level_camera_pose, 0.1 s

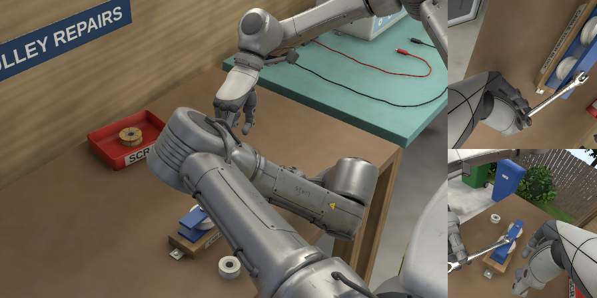R 41 729 980, 7 99 -13, -62 -6 -78, 10, tips 17 32 122, 18 70 124, 7 47 80, -11 44 71. L 136 791 925, -42 10 90, 2 -99 12, 0, tips 17 -41 134, 26 -57 136, 7 -58 136, -11 -46 60. Base. Camera 861, 0 61 79, 100 -1 0
R510682495507599487438494422010t500500500i500500500m500500500r500500500 L534698481458510590502401512000t500500500i500500500m500500500r500500500 B500500500

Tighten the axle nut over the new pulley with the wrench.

Rt500499500 L535697482458510590502401512000t500490497i497507498m500503499
